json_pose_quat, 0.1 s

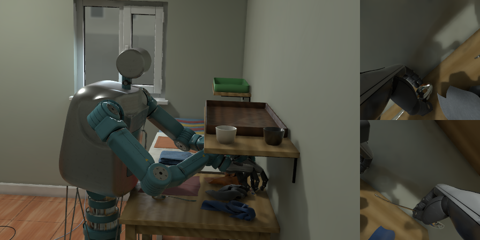R 653 -71 91, 44 1 -90, 90 3 44, 0, tips 16 42 124, 21 48 125, 5 49 124. L 662 146 20, 6 1 -100, -99 -16 -6, 51, tips 15 -14 124, 21 -80 125, 4 -81 126. Base. Camera 648 -1768 710, -17 96 -21, 98 18 4
{"right": {"position": [0.653, -0.071, 0.091], "rotation": [0.155, 0.679, 0.699, 0.161], "gripper": 0.000, "thumb": [0.016, 0.042, 0.124], "index": [0.021, 0.048, 0.125], "middle": [0.005, 0.049, 0.124]}, "left": {"position": [0.662, 0.146, 0.020], "rotation": [0.024, -0.762, 0.647, -0.018], "gripper": 0.051, "thumb": [0.015, -0.014, 0.124], "index": [0.021, -0.080, 0.125], "middle": [0.004, -0.081, 0.126]}, "base": [0.000, 0.000, 0.000]}

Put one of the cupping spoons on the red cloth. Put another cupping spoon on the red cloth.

{"right": {"thumb": [0.021, 0.056, 0.118], "index": [0.021, 0.043, 0.123], "middle": [0.005, 0.047, 0.123]}, "left": {"rotation": [0.022, -0.762, 0.647, -0.017], "gripper": 0.043, "thumb": [0.015, -0.018, 0.124], "index": [0.021, -0.075, 0.125], "middle": [0.004, -0.075, 0.126]}}
